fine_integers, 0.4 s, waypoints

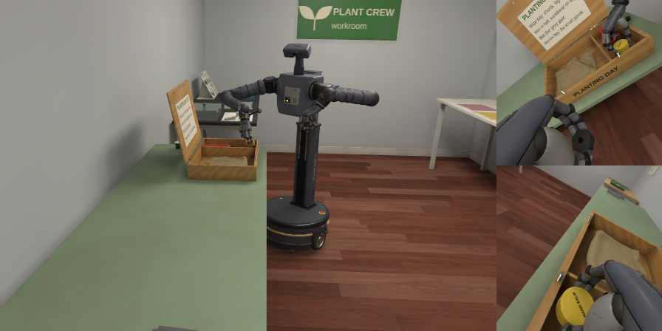R 503 -29 898, -9 20 -98, 79 61 5, 50, tips 15 15 124, 24 79 125, 6 80 125, -10 43 56, -22 42 51. L 441 351 1042, 0 0 -100, -71 70 0, 26, tips 15 -26 124, 23 -66 125, 6 -66 125, -10 -43 56, -22 -42 51. Base. Camera 2333 1562 1588, -71 -62 -33, -66 75 2
50281,-2873,89797,-13031,-26638,-2144,5004,1503,1457,12434,2374,7903,12508,598,8020,12516,-1002,4324,5554,-2182,4166,5064,44077,35086,104194,-12151,28954,-37,2554,1501,-2556,12428,2338,-6574,12497,578,-6646,12472,-975,-4280,5555,-2166,-4153,5058,0,0,0

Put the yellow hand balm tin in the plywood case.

50145,-2732,87054,-13040,-26628,-2141,3532,1563,3250,12137,2286,7120,12411,601,7074,12341,-1036,4269,5564,-2141,4166,5063,44087,35068,104195,-12153,28956,-36,1061,1620,-4656,11821,2296,-5765,12269,566,-5459,11989,-985,-4303,5524,-2093,-4076,5130,1,0,-1
